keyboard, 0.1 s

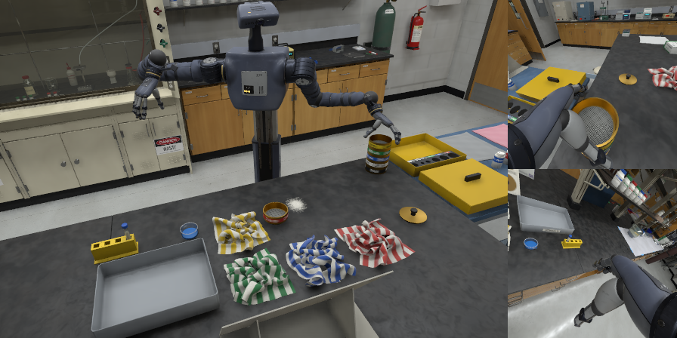R -455 497 1303, 0 100 0, -48 0 -88, 96, tips 15 -12 123, 21 106 124, 4 106 125, -13 107 122, -28 104 102. L 568 735 1403, -29 84 -46, -82 3 57, 96, tips 15 27 115, 21 -120 115, 4 -120 117, -12 -121 113, -28 -117 92. Base. Camera 899, -3 52 85, 100 5 0

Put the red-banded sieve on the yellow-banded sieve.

L> r7
